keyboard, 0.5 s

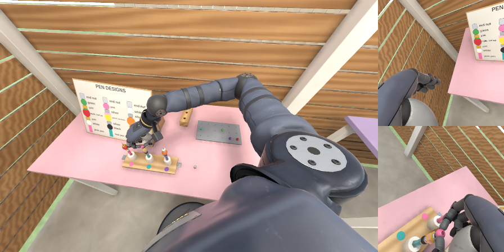R -196 474 262, 0 100 0, -97 0 -25, 3, tips 18 33 106, 18 59 108, 6 44 69, -10 41 61, -21 40 55. L -514 183 53, 0 100 0, 56 0 -83, 96, tips 15 12 123, 21 -106 124, 4 -106 125, -13 -107 122, -28 -104 102. Base. Head -34 52. Camera 625, 0 79 62, 100 0 0

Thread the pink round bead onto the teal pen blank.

R> a1 f3 x2 thumb -1 -1 1
